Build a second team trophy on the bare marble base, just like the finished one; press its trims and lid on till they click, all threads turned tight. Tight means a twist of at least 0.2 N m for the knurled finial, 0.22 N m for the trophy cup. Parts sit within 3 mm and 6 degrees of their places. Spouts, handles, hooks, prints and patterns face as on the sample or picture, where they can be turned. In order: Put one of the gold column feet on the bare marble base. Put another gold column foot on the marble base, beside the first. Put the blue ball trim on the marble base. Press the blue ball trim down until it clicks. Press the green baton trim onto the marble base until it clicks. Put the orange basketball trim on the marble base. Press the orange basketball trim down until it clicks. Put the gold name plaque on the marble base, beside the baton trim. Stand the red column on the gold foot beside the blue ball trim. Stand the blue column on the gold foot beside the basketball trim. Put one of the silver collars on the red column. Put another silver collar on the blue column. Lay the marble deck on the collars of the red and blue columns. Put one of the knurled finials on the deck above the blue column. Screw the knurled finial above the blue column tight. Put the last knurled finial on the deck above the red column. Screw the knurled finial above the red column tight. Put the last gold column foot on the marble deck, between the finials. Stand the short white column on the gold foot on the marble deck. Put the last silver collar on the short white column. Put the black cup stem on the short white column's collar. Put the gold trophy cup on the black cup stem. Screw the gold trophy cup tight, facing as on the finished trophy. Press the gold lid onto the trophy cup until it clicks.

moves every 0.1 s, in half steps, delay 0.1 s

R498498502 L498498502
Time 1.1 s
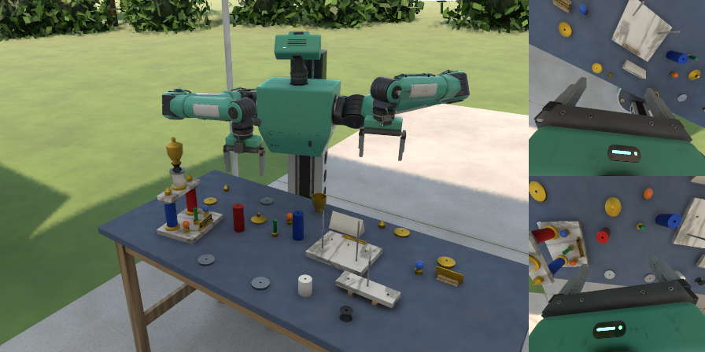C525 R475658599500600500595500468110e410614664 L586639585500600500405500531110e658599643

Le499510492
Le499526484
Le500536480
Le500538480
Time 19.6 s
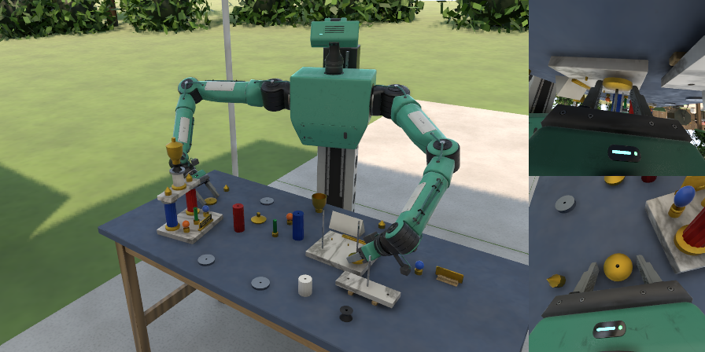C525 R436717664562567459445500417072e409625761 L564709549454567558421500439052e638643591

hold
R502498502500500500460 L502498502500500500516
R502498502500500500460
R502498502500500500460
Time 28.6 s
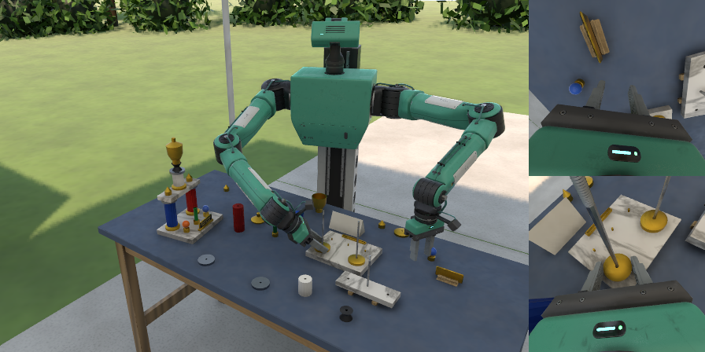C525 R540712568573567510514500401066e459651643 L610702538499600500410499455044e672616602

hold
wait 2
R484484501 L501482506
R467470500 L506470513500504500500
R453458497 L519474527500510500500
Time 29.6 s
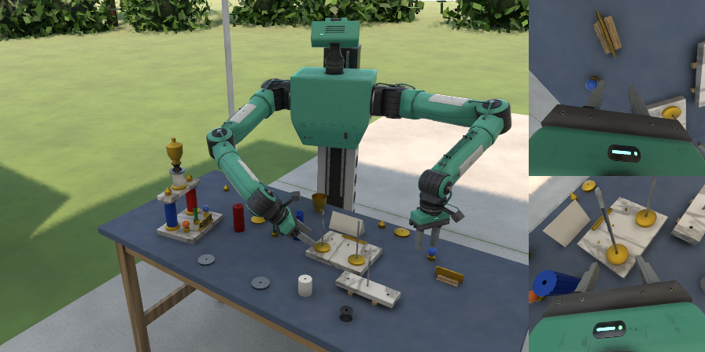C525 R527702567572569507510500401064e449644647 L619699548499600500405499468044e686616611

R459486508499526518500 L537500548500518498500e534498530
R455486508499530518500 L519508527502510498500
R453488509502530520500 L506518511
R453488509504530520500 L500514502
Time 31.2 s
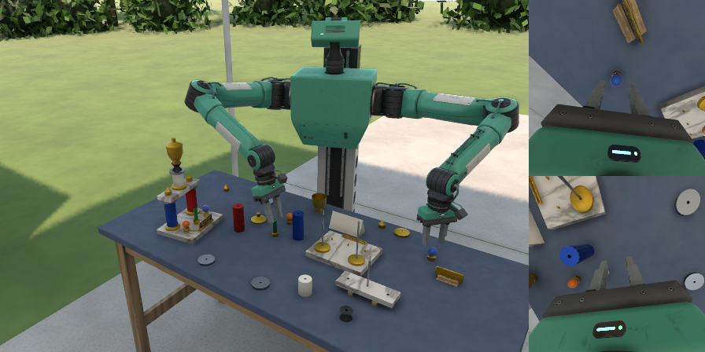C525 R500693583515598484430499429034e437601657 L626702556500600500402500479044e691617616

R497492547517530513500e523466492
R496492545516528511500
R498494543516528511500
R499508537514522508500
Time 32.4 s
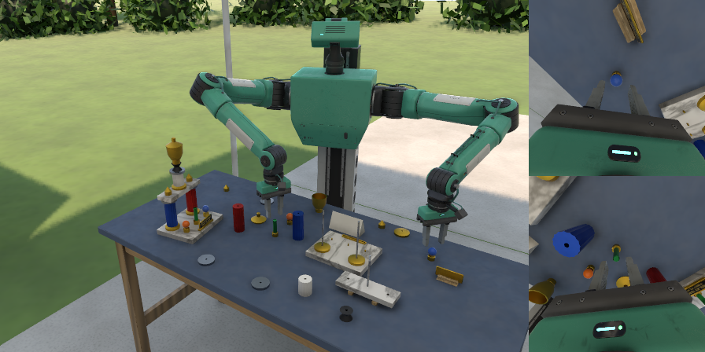C525 R499698597500600500411500455034e442597654 L626702556500600500402500479044e691617616

hold
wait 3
L498516502
L498538502
L500552502e488514488
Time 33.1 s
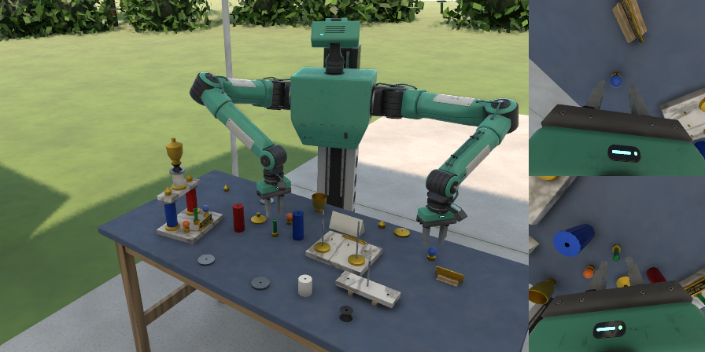C525 R499698597500600500411500455034e442597654 L626706556500600500402500479044e690618615

L500556502e483514483
L500540502
L500526502
L498512502
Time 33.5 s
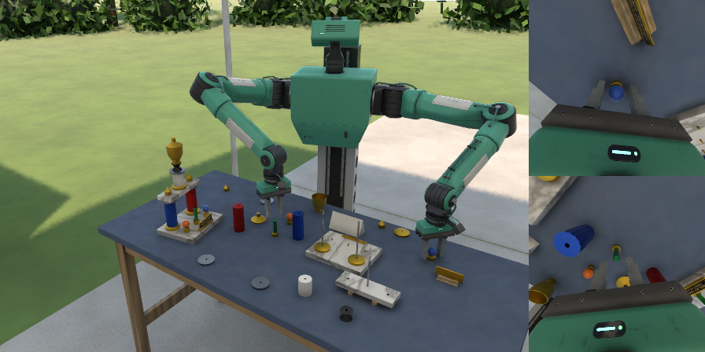C525 R499698597500600500411500455034e442597654 L626717556500600500402500479044e688621613

L498500502
hold
L500496502498500500460
L498496502500500500460
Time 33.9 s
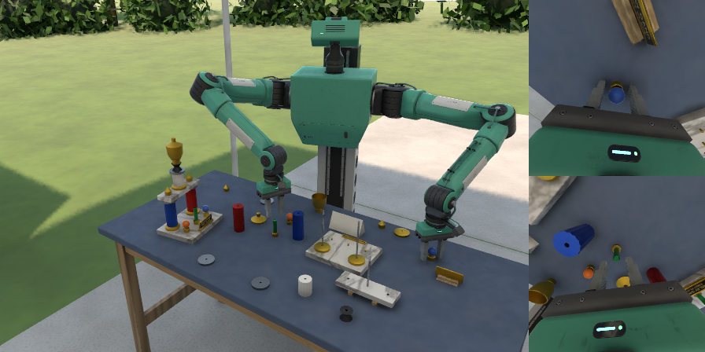C525 R499698597500600500411500455034e442597654 L626716556500600500402500479031e688621613

L498496502500500500469
hold
hold
hold
L498480502
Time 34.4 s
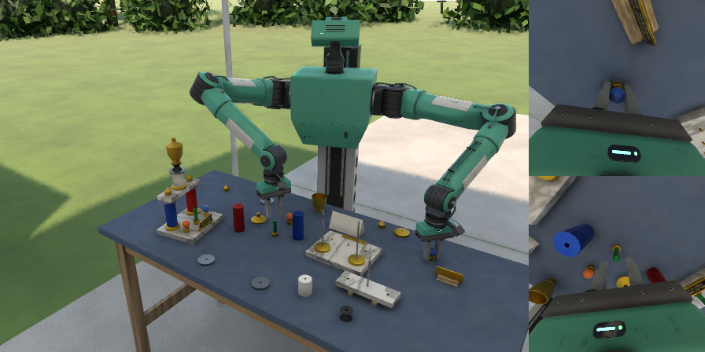C525 R499698597500600500411500455034e442597654 L626716556500600500402500479024e688621613

L498460502
L491446504500502500500
L477444508500506500500
L452450515500510500500e483480487
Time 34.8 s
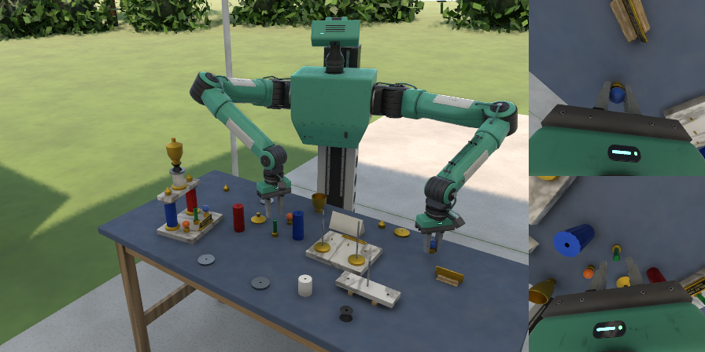C525 R499698597500600500411500455034e442597654 L624707556500600500402500481024e690618614

L429460523500514500500e467478474
L414466528500518500500e457480467
L406466530500522500500
L402468530500522500500
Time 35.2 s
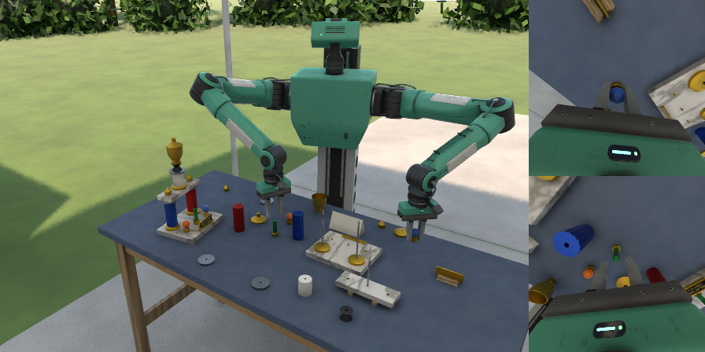C525 R499698597500600500411500455034e442597654 L607699562500600499400500494024e682614608

L404470530500520500500
L402470532500522500500e436486461
L404472532500522500500e430482462
L402474530500522502500e424484463
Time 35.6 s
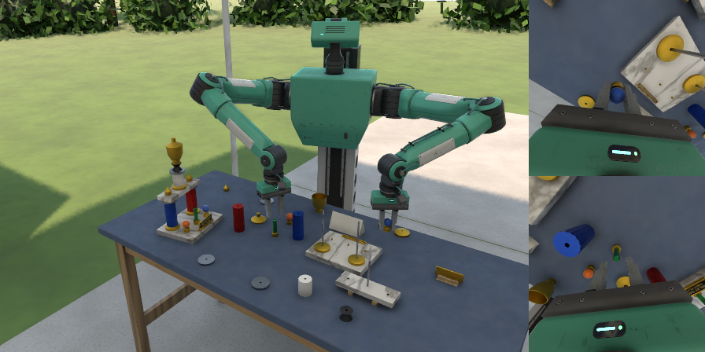C525 R499698597500600500411500455034e442597654 L583693569501600499401501512024e669610600

L402478530500520502500e420486466
L402480532500520500500
L402480532500522500500
L406482530500522502500
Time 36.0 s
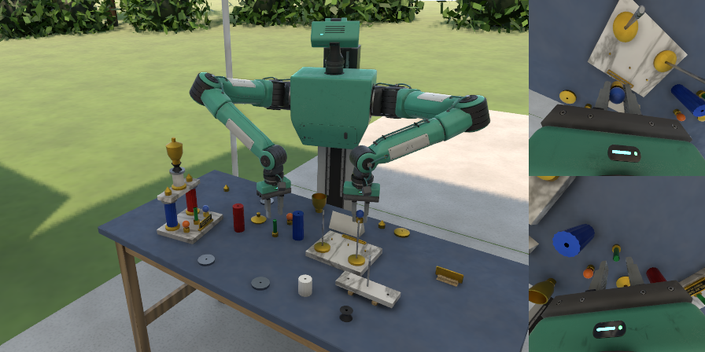C525 R499698597500600500411500455034e442597654 L565689574500600500403501526024e652608594

L414486528500518502500
L433500523500514500500e436500485
L454518515500510500500
L477538508500506500500
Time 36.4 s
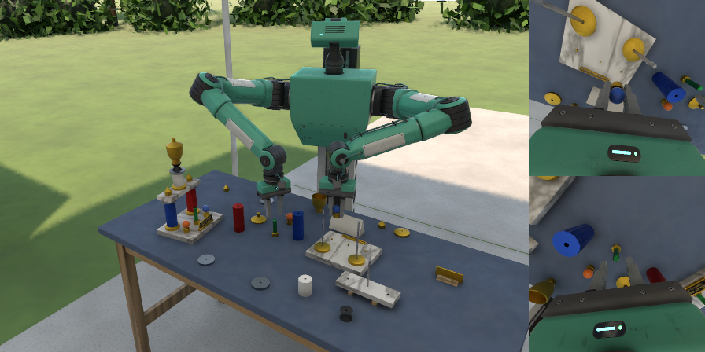C525 R499698597500600500411500455034e442597654 L549690579500600500407500537024e638608591

L493556505
L500562502
L502562502e485532495
L500550502
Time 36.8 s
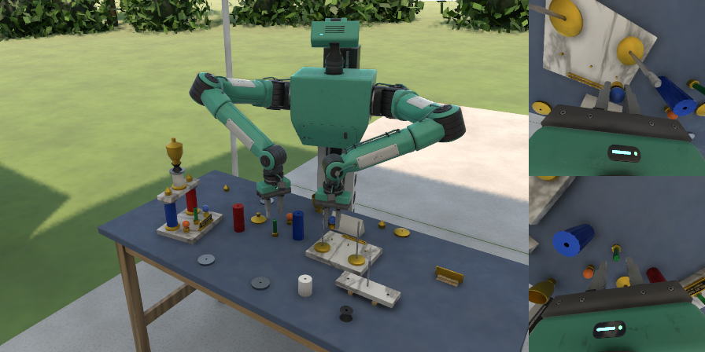C525 R499698597500600500411500455034e442597654 L549702579501600500407500537024e635615589

L500536502
L500518502
L502504502
hold
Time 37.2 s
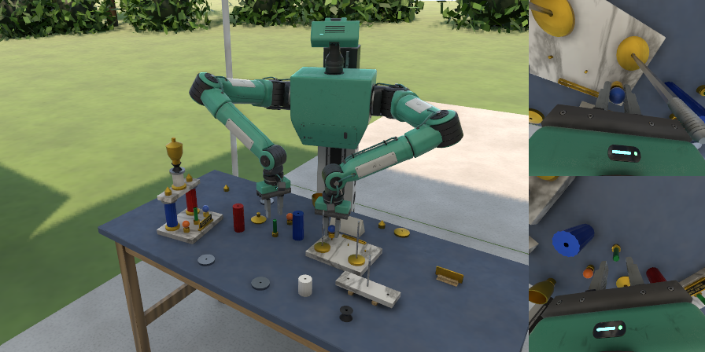C525 R499698597500600500411500455034e442597654 L549708579500600500407500537024e634618589

hold
hold
hold
hold
L502498500
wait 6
L500500502
L501504504
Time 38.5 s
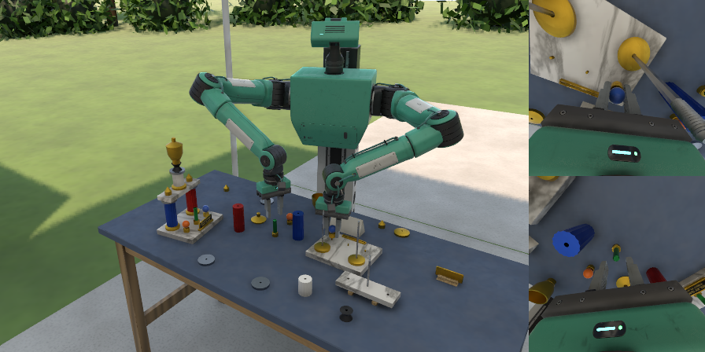C525 R499698597500600500411500455034e442597654 L549708579500600500407500537024e635618589

L499506504
L499508504
L500508502
L500510502
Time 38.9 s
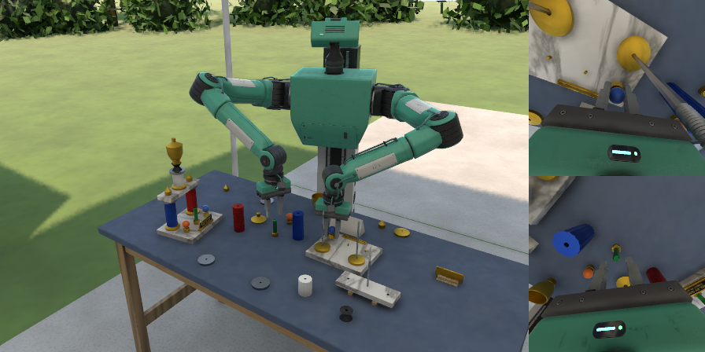C525 R499698597500600500411500455034e442597654 L549709579500600500407500537024e634619589

L500498502
hold
hold
hold
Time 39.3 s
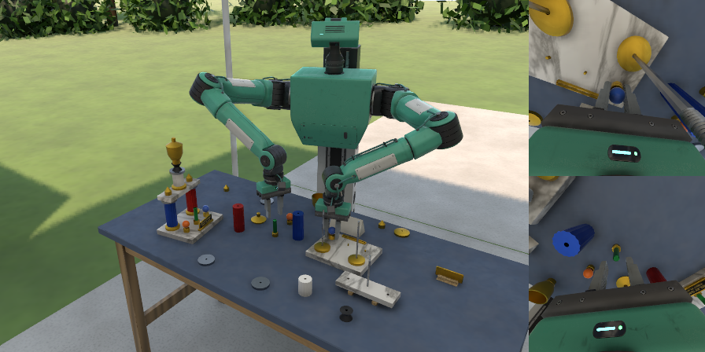C525 R499698597500600500411500455034e442597654 L549709579500600500407500537024e634619589

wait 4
L500500502
L500500500
L502500500
L502500502
L503500504
hold
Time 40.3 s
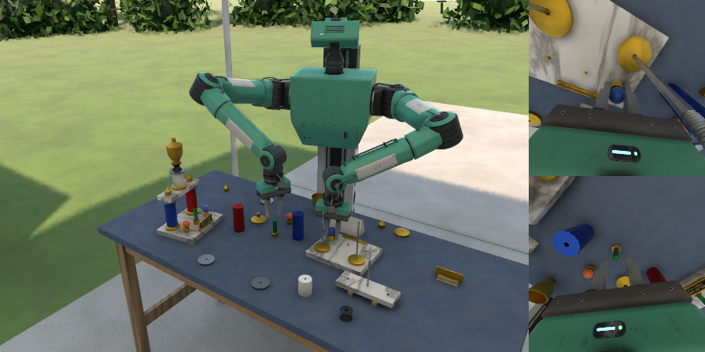C525 R499698597500600500411500455034e442597654 L549709579500600500407500537024e634619589

L501500506
hold
L498498502
hold
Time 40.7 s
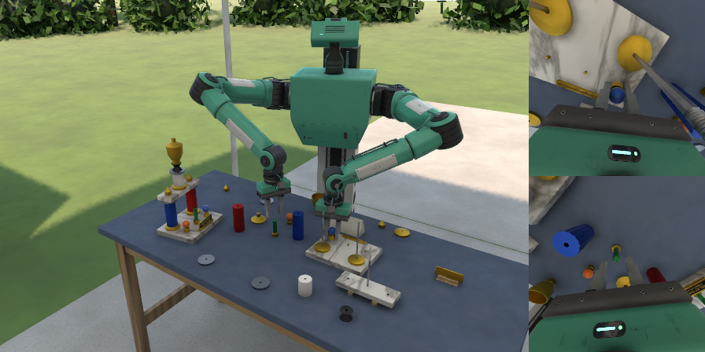C525 R499698597500600500411500455034e442597654 L549710579500600500407500537024e634619589

L498498500
L500498500
hold
L502500502
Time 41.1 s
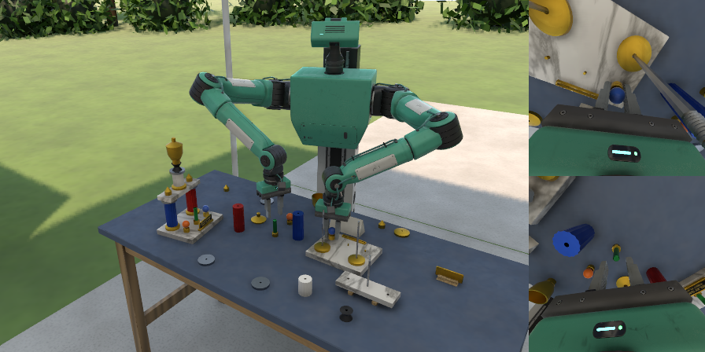C525 R499698597500600500411500455034e442597654 L549710579500600500407500537024e634619589

hold
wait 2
L500500502
L500502502500500500510
L500502502
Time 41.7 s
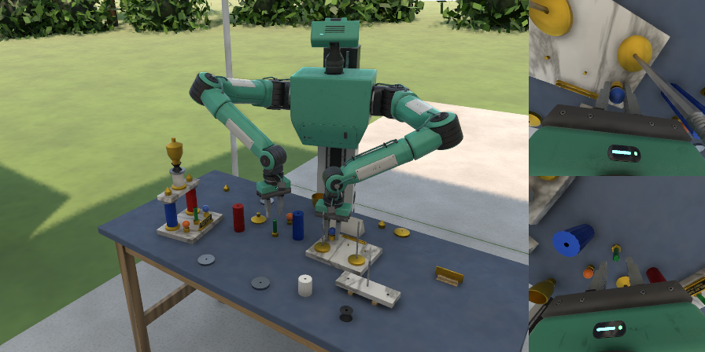C525 R499698597500600500411500455034e442597654 L549710579500600500407500537024e634620589

hold
hold
L500494502
L500478502
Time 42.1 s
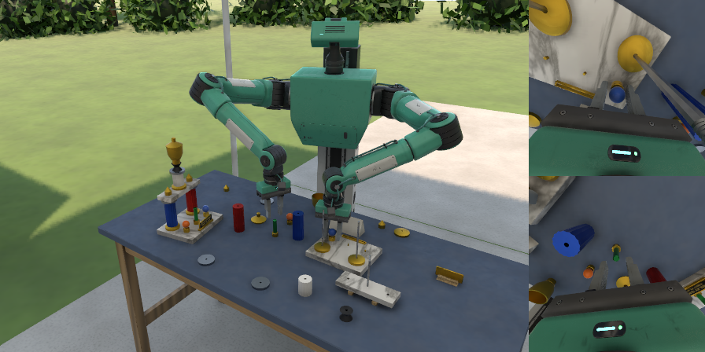C525 R499698597500600500411500455034e442597654 L549710579500600500407500537034e634620589

L500460502
L500448502
L500446500
L500464502e502482502
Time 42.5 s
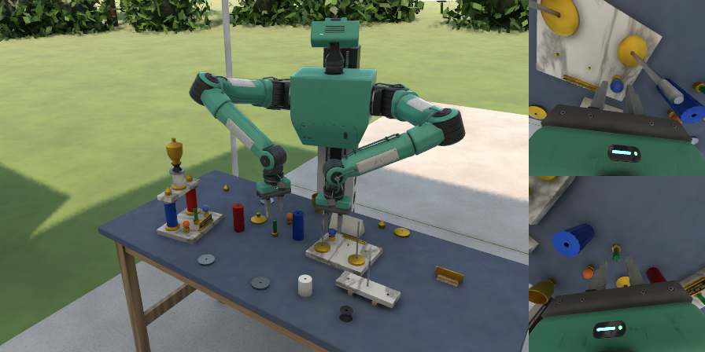C525 R499698597500600500411500455034e442597654 L549701579500600500407500537034e636615590

L500484502e496488501
hold
hold
L500498502
L500498502500500500466
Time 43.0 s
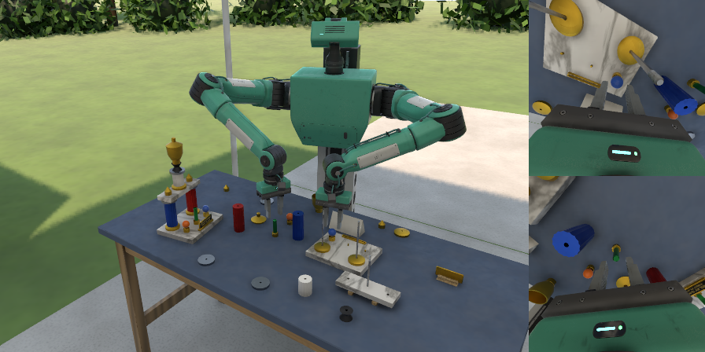C525 R499698597500600500411500455034e442597654 L549699579500600500407500537034e636613590

hold
hold
hold
hold
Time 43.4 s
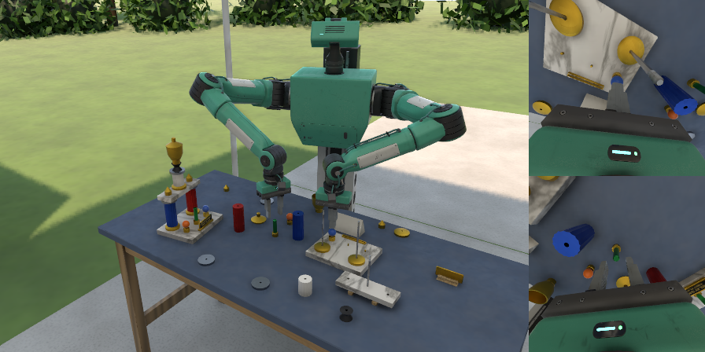C525 R499698597500600500411500455034e442597654 L549699579500600500407500537000e636613590

hold
L500500502
L500504502
L500508502
L500510502
L500510502
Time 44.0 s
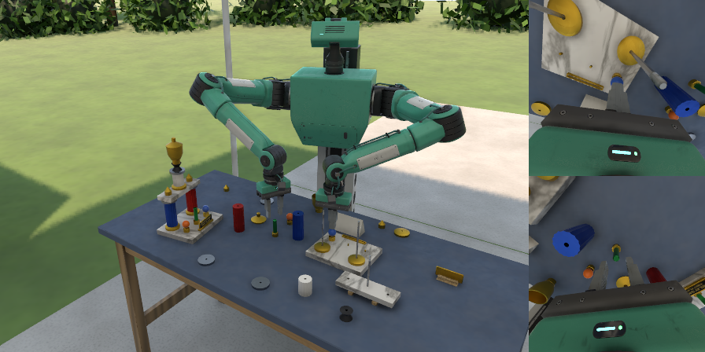C525 R499698597500600500411500455034e442597654 L549701579500600500407500537000e636614590

L500508502
L502510502
L502514502
L502520502500500500500
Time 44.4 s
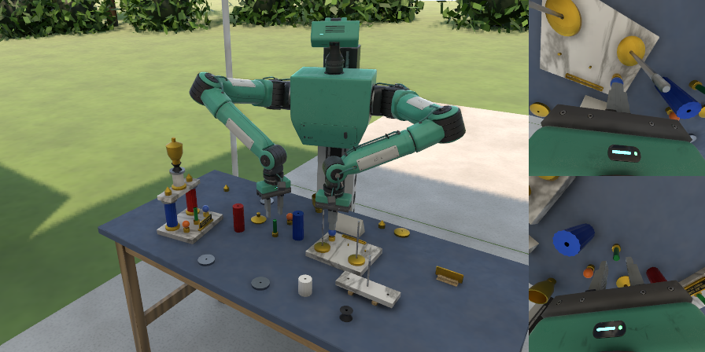C525 R499698597500600500411500455034e442597654 L549701579500600500407500537000e636615590

L502524502
L502526502
L502532502
L502536502
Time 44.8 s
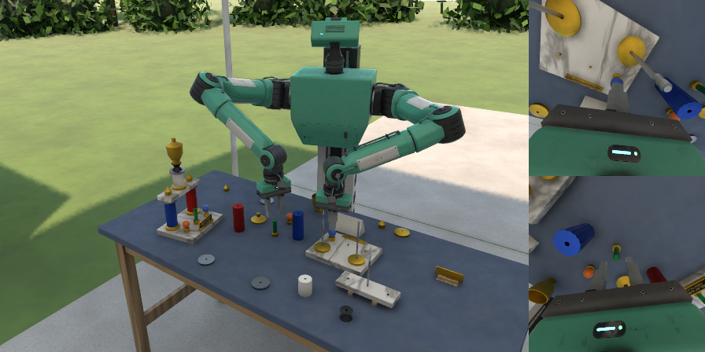C525 R499698597500600500411500455034e442597654 L549701579500600499407500537000e636615589

L502540502
L500502500
hold
hold
